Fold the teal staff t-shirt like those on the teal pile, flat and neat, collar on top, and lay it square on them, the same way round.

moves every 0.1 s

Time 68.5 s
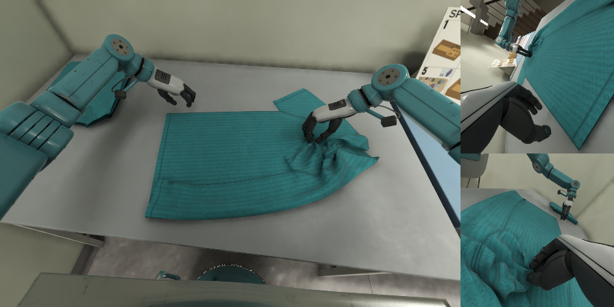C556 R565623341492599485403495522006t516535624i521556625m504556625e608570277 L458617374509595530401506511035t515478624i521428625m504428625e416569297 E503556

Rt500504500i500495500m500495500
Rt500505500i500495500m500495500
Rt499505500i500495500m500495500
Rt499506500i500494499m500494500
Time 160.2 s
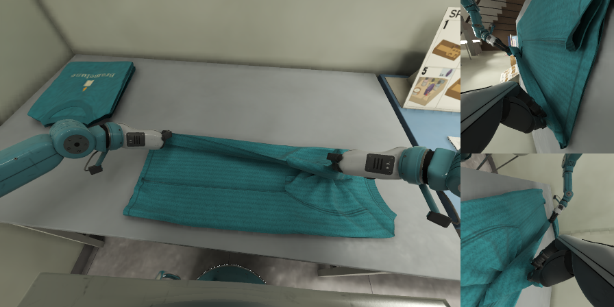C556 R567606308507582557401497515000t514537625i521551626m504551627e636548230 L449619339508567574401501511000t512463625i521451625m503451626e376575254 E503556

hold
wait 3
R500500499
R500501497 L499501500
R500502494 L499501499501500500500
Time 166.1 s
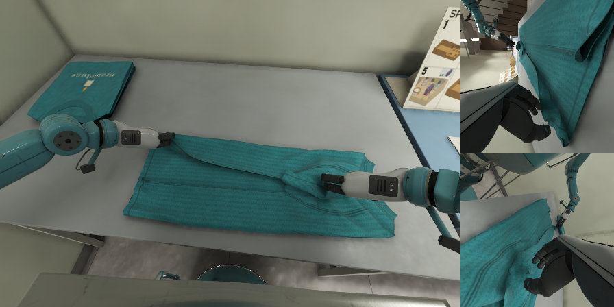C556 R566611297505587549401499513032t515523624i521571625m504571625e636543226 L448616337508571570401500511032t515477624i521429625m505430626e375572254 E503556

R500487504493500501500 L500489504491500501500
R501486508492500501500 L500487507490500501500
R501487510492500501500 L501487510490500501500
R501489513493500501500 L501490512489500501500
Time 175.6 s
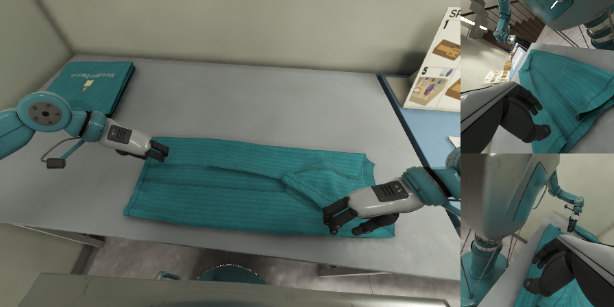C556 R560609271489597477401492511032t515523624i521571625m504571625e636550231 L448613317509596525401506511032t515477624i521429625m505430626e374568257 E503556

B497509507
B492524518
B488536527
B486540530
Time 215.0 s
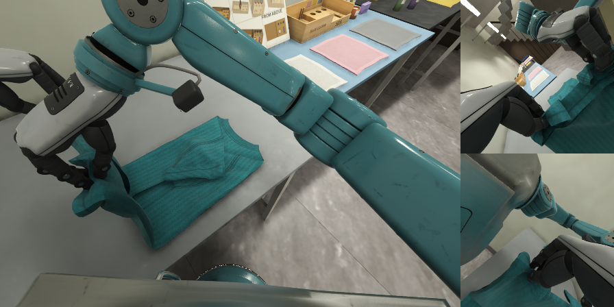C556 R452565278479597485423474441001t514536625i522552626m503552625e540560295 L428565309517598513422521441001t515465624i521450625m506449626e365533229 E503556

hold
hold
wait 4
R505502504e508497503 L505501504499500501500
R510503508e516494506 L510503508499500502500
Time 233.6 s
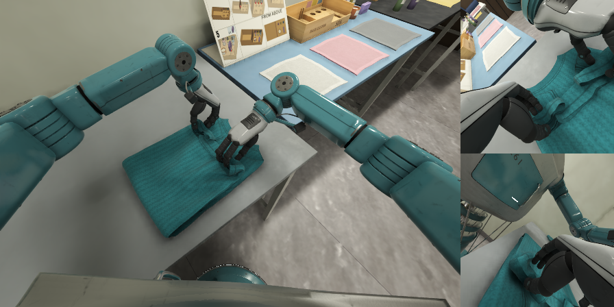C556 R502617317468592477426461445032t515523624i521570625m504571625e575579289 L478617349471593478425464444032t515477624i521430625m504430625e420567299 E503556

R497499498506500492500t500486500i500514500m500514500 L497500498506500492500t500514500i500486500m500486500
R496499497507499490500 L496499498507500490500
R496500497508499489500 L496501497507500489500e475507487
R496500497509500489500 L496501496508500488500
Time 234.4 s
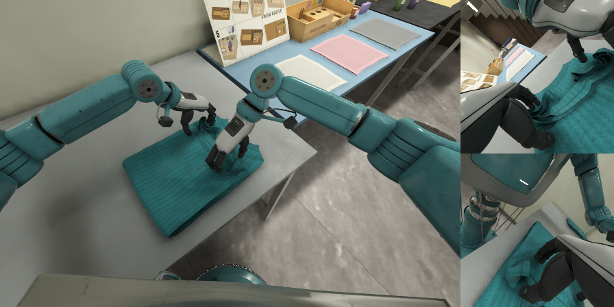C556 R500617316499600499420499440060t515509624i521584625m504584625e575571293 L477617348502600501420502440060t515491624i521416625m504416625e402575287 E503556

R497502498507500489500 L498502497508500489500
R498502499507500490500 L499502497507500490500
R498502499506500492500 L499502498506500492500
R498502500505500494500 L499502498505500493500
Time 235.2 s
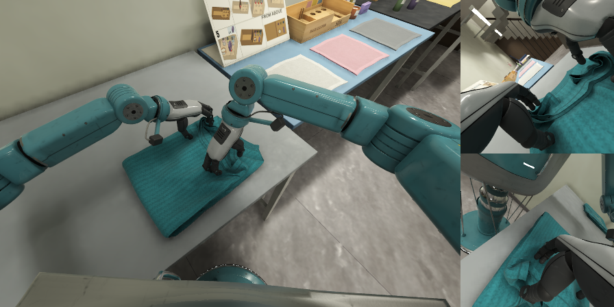C556 R499618316516598512422520442060t515509624i521584625m504584625e571567296 L476618347519597514422524442060t515491624i521416625m504416625e395579279 E503556

hold
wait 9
R503501502 L503501503501499500500
R506502503 L506501505
R508502504 L507501506
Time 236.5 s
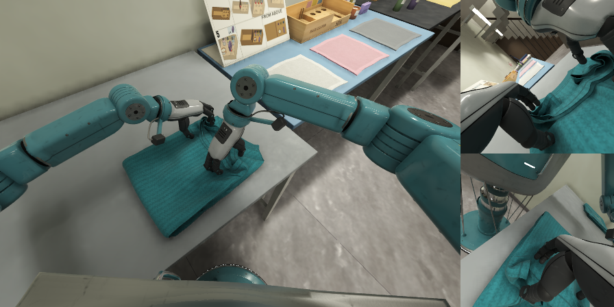C556 R500618317516598512421520441060t515509624i521584625m504584625e572567296 L478619348519597514423524441060t515491624i521416625m504416625e396580279 E503556

R507502505500499500500 L507501506
R507501505 L506501505
R507500505 L507501505
R507500506 L507500505
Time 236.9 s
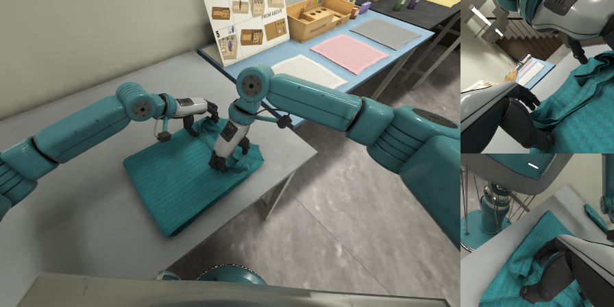C556 R503619319516598512422520441060t515509624i521584625m504585625e574567295 L480619350519597514423524441060t515491624i521416625m504416625e399580282 E503556

R507500506 L507500505
R507500505 L507500505
R507500505 L507500506t500499501
R507500505 L507500506
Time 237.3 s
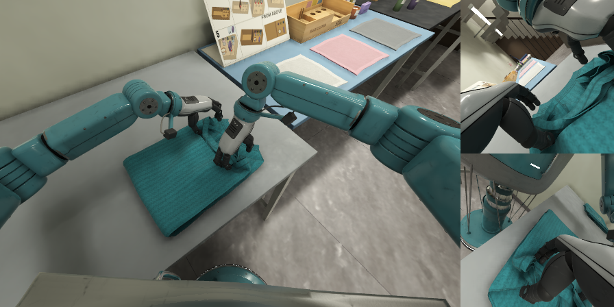C556 R506619321516598512422520441060t515509624i521584625m504585625e575567295 L483619352519597514423524441060t515491624i521416625m504416625e402581284 E503556

R507500506 L507500505
R508500506 L507500505
R507500505 L508500505t500500499
R507500505 L507500505
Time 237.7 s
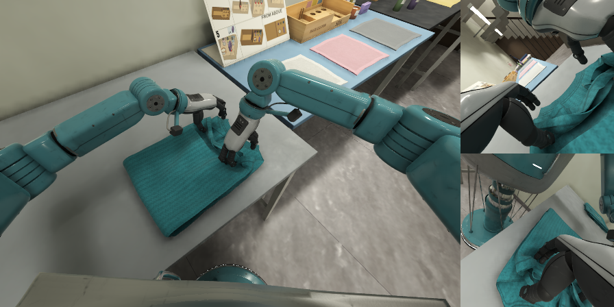C556 R509619323516598512422520441060t515509624i521584625m504585625e576567295 L486619354519597514423524441059t515490625i521416625m504416625e405581286 E503556

R507499505 L507499505
R507499505 L507499506t500501500
R507500505 L507499505
L504500503
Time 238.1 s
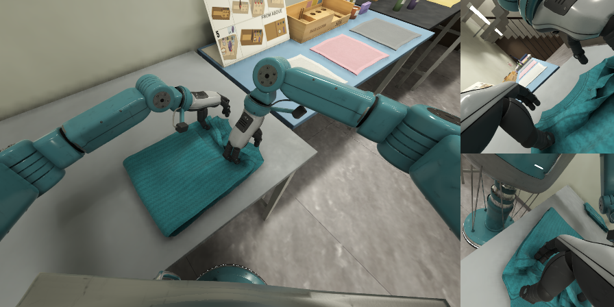C556 R512619325516598512422520441060t515509624i521584625m504585625e577566295 L489619356519597514423524441060t515491624i521416625m504416625e408581288 E503556

hold
R500500500
hold
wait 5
R500500501 L501500500
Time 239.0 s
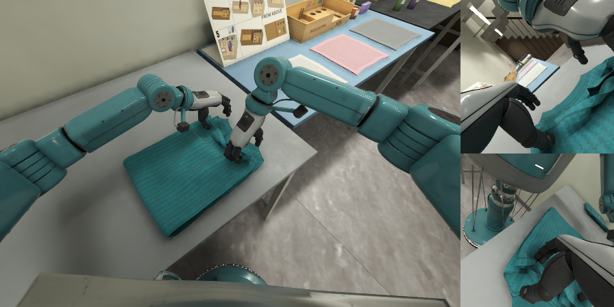C556 R513619326516598512422520441060t515509624i521584625m504585625e578566295 L490619357519597514423524441060t515491624i521416625m504416625e409581288 E503556

R500500503 L503500498
R500500506 L506500496
R501500508501501499500 L508500495
R501500508 L508500496
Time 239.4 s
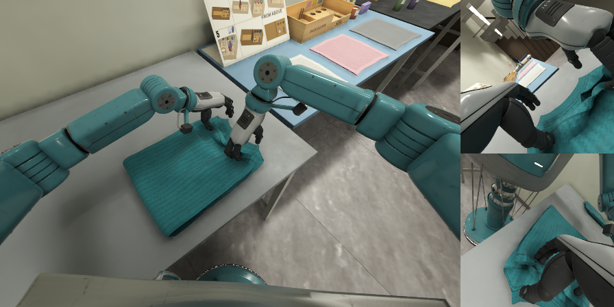C556 R513619329517598513422521442060t515509624i521584625m504585625e576566295 L492619355519597515423524441060t515491624i521416625m504416625e410581288 E503556

R502501507 L507500496
R502501507 L507500497
R503500507 L507500498501501500500
R503500506 L507500499
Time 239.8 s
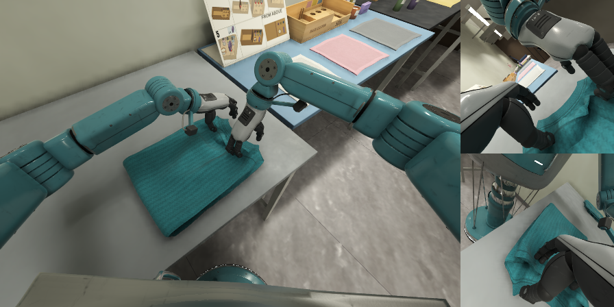C556 R514619331517598513422521442060t515509624i521584625m504585625e575565296 L495618354519597515422524442060t515491624i521416625m504416625e411582288 E503556

R504500506 L507500499
R504500506 L506500500
R504500506 L506500502
R504501506 L507500502
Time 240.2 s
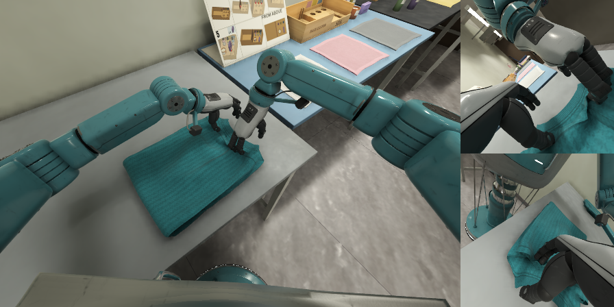C556 R515619334517598513422521442060t515509624i521584625m504585625e575565296 L498618355519597515422525442060t515491624i521416625m504416625e413582289 E503556

R505501506 L507500502
R505500506 L507501503
R505500505 L508500503
R505500505 L508500504
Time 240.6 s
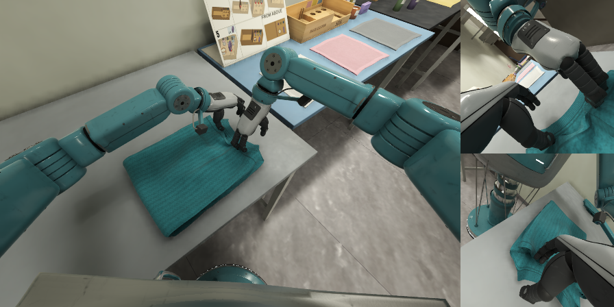C556 R518619336517598513422521442060t515509624i521584625m504585625e574565296 L501619356519597515422525442060t515491624i521416625m504416625e416583290 E503556

R506500505 L507500505
R506500505 L507500504
L504501503
hold
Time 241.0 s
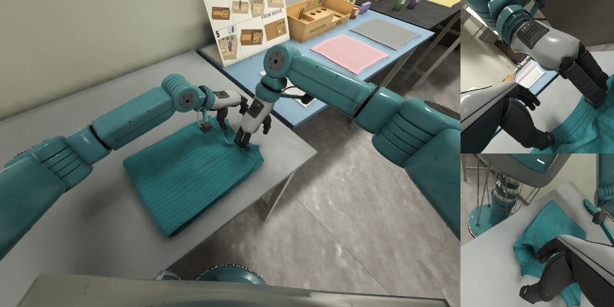C556 R520619338517598513422521442060t515509624i521584625m504585625e574564296 L503619357519597515422524442060t515491624i521416625m504416625e419582292 E503556

R500500500 L500500500
hold
R500499501 L499499500t500497500i500503500m500502500
R496495501 L495494501498500501500t500496500m500501500
R491490500e495492503 L490488502497500503500t501484499i500510500m500505500
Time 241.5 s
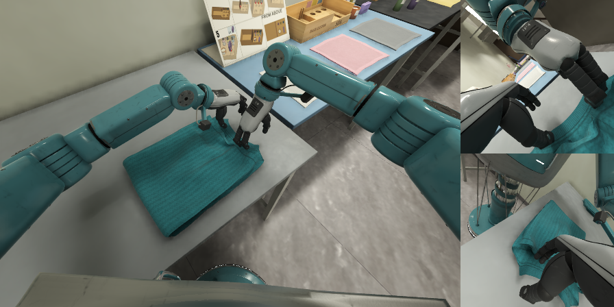C556 R519618338517598513422521442060t515509624i521584625m504585625e574564296 L502617358518597513422523442055t515488624i521419625m504417625e419582292 E503556

R489488500e494491504 L488486503497500504500t500497500i500503500m500504500
R488490500e492493503 L488488504497500504500t500488499i500508499m500505500
R488493500 L488492504497500504500t499505500i500498500m500501500
R487494500 L487495505497500504500i500497500
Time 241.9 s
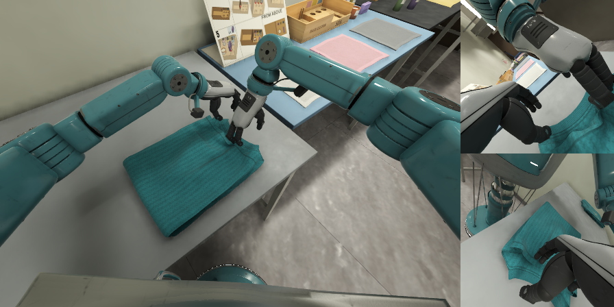C556 R514614338517598513422521442060t515509624i521584625m504585625e571561298 L497613359513599509421516441043t515481624i521424625m504422625e417577294 E503556

R486497500 L486498505497499504500
R485500500500500501500 L486499507497499503500
R483502500 L486500507497500503500
R481502499 L486500508497500503500
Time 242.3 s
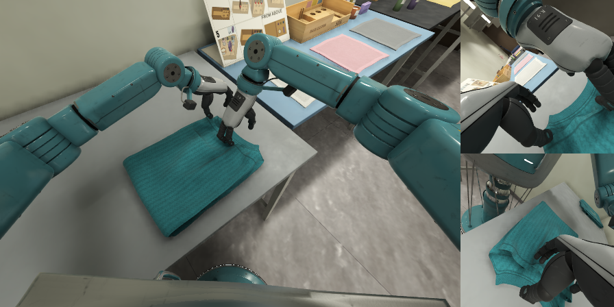C556 R508614338516598513422521442060t515509624i521584625m504585625e565561298 L491613361508599505421510440050t515486624i521421625m504421625e417575295 E503556

R481503499 L487499507498500503500
R483503500 L490500505498500503500
R489504501 L493500502498500503500
R494504501 L496500500
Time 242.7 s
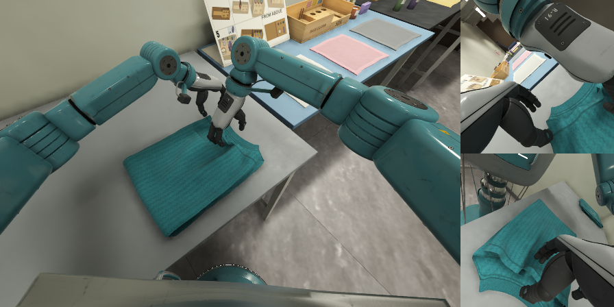C556 R501615338516598513422521442060t515509624i521584625m504585625e559561298 L486613363504600502420504440050t515486624i521421625m504421625e417573296 E503556

R498506502 L498500500500500501500
R501507503 L498501499500500501500
R503507504 L498501499
R505506504 L498501498
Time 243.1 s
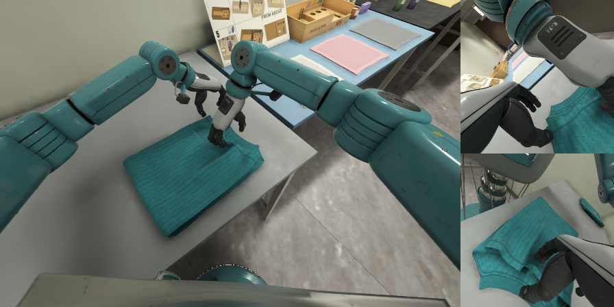C556 R501618339516598513422521442060t515509624i521584625m504585625e557562298 L485613363503600502420503440050t515486624i521421625m504421625e416572296 E503556

R505504504
R506502505 L499501498
R507501505 L499501499499500500500e497497500
R508501506 L499501499
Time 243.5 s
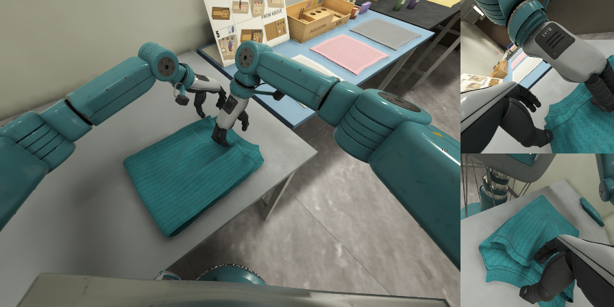C556 R504619341516598513422521442060t515509624i521584625m504585625e557562298 L485613362503600501420503440050t515486624i521421625m504421625e415572296 E503556

R508501506 L499501499
R507501506 L500502498
R508501506 L500502498
R508501506 L500502498500500501500
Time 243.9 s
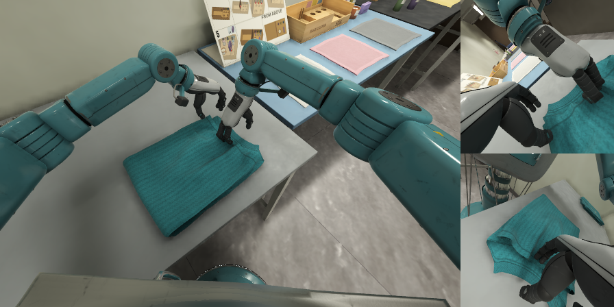C556 R507619343516598513422521442060t515509624i521584625m504585625e557561298 L485614361503600501420503440050t515486624i521421625m504421625e415572296 E503556

R508501506 L500502498
R508501505 L500502498
R508501506 L501502498
R509501506 L501502497
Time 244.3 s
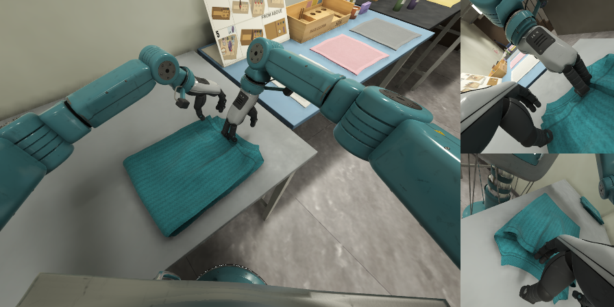C556 R510620346516598513421521442060t515509624i521584625m504585625e557561298 L485615361502600501420502440050t515486624i521421625m504421625e414572295 E503556

R508501506 L502502497
R509501506 L501502498
R505500504 L501501499
hold
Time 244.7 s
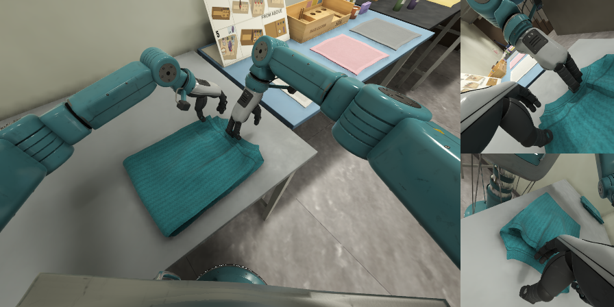C556 R513620348516598513422521442060t515509624i521584625m504585625e556560298 L485615360502600501420502440050t515486624i521421625m504421625e414573295 E503556

hold
hold
R502496498499506501500t500505500i500495500m500495500
R504491495499512503500
R506489493499514504500t500502500i500499500m500500501e537503498 L501501499
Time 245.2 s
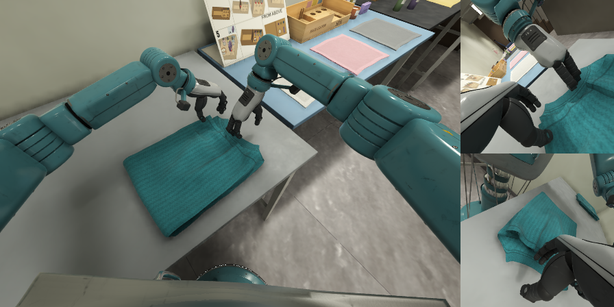C556 R514619348516598511418520446055t515511624i521582625m504582625e562561298 L486615360502600501420502440050t515486624i521421625m504421625e414573295 E503556

R505489493498514505500t500510500i500495500m500498500
R504488493498515505500t500501500i500499500 L500501500499500501500
R504489493498515505500t500507499i500495499m500496499
R505491493498515504500t500497500i500501500m500499500
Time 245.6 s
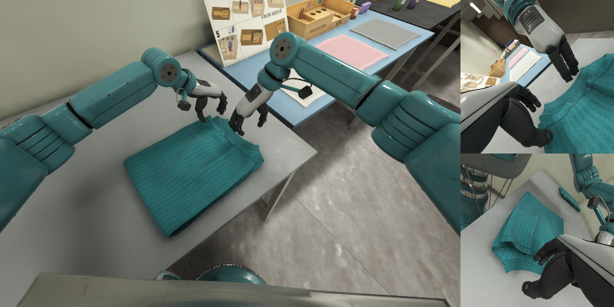C556 R516614344511599506406512467046t515517624i521577625m504579625e575562297 L485616360501600500420501440050t515486624i521421625m504421625e415573295 E503556

R505492494498514504500 L500500499
R504492494499514504500
R504493494499514505500 L500501499
R504494494499515505500
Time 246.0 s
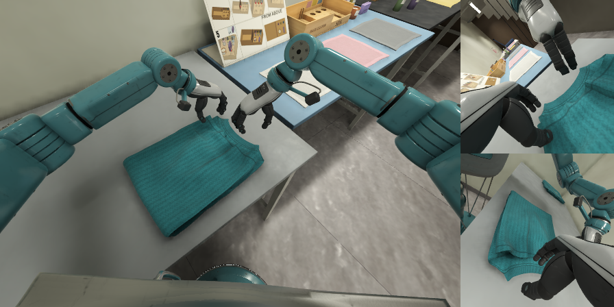C556 R518610341506600502401506487049t515515624i521579625m504579625e585564293 L486616359501600500420501440050t515486624i521421625m504421625e415573295 E503556

R503495494498515504500
R503497494498515503500e519501492 L500501500
R503499494499515503500e518500492 L500501500499500501500
R503499495500515502500
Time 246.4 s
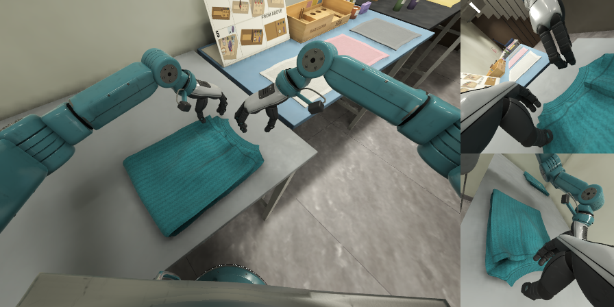C556 R519609339501600500400501510049t515515624i521579625m504579625e593565290 L486616359501600500420500440050t515486624i521421625m504421625e415573295 E503556

R502498494500516501500 L501500500
R502499494500517500500
R502499494500517500500 L500501499
R503499494500516500500
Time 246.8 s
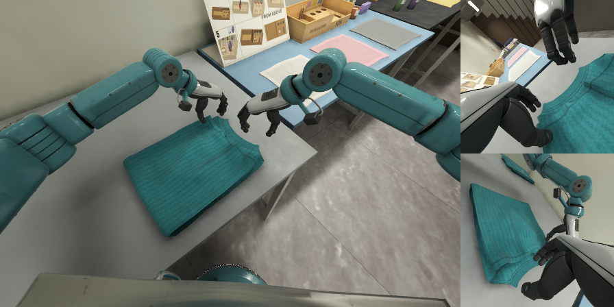C556 R520608336500600500406500533049t515515624i521579625m504579625e599565286 L486617359500600499420500440050t515486624i521421625m504421625e415573295 E503556

R502499494500516500500 L500501500500500501500
R502499495500517500500 L500501500
R501499495500517500500 L501501500
R502500494500516500500
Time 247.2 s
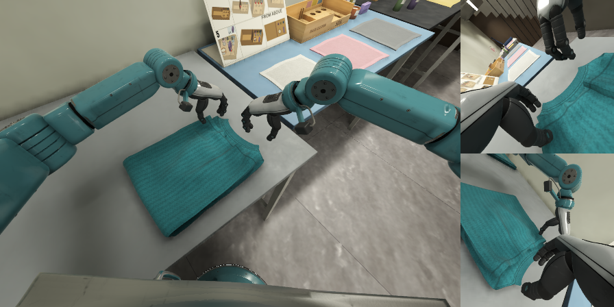C556 R520608334500600500416500555049t515515624i521579625m504579625e602566284 L486617359499600499420499440050t515486624i521421625m504421625e415573295 E503556

R501500494499516500500 L500501500499500501500
R501500495499517500500
R501499496500517500500 L500500500
R500499496500517500500 L500501499
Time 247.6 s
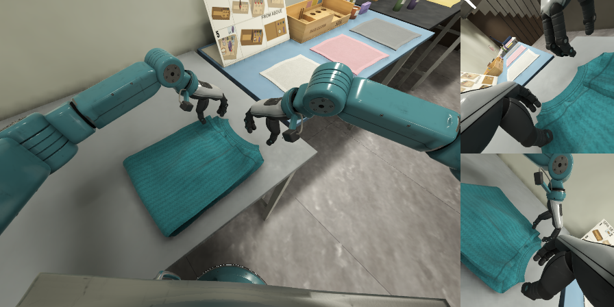C556 R521608332500600500432500573049t515515624i521579625m504579625e603567283 L486617359498600498420498440050t515486624i521421625m504421625e416573296 E503556

R500500496500517500500e497501502
R499500496500516500500 L500501500
R499500496500516500500
R499500496500516500500 L500500500499500501500
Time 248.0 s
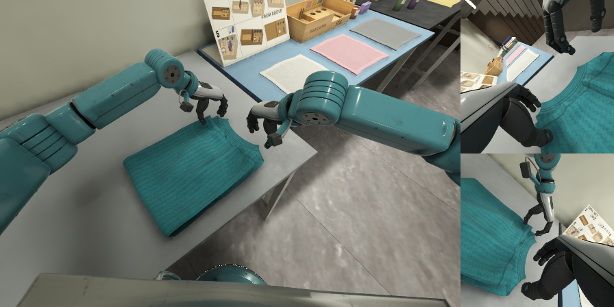C556 R521607330500600500452500588049t515515624i521579625m504579625e601568283 L486617359498600498420498440050t515486624i521421625m504421625e416573296 E503556

R498500497500516499500 L500501499
R498501497500516499500
R497502496500516500500 L500501500
R497502496500517500500 L500501500
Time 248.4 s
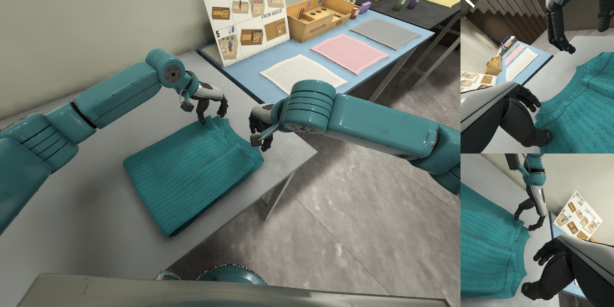C556 R520608329500600500474500596049t515515624i521579625m504579625e597571285 L486618358498600497420496440050t515486624i521421625m504421625e416573296 E503556

R498502497500517500500
R497502497500516500500 L500501500500501501500
R497502497500516499500 L500501500
R497503497500516499500
